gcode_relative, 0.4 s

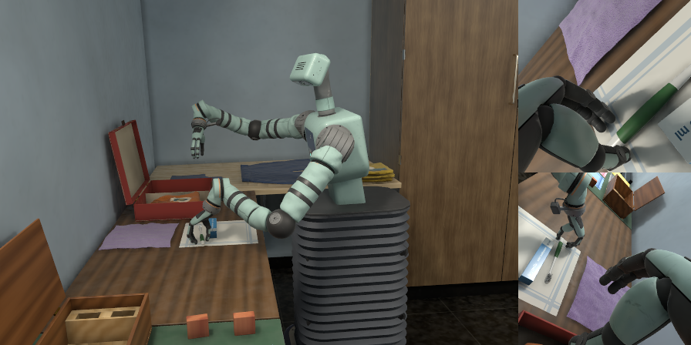R 547 -217 264, 1 6 -100, 25 97 6, 61, tips 13 2 104, 18 76 105, 3 76 105. L 533 107 16, -9 -1 -100, -99 -9 9, 28, tips 12 -19 105, 18 -59 106, 3 -59 105. Base. Camera 394 1691 625, -5 -97 -23, -100 6 -3

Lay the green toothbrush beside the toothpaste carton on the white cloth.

T1 G91 G1 X0.0 Y0.0 Z0.0 A0.0 B0.0 C0.0 S60.8
T2 G91 G1 X-1.3 Y-2.8 Z-1.3 A0.8 B-2.9 C0.5 S15.3
T2 M100 (thumb) 0.0 -6.7 0.0
T2 M100 (index) 0.0 5.6 0.0
T2 M100 (middle) 0.0 4.1 -0.1
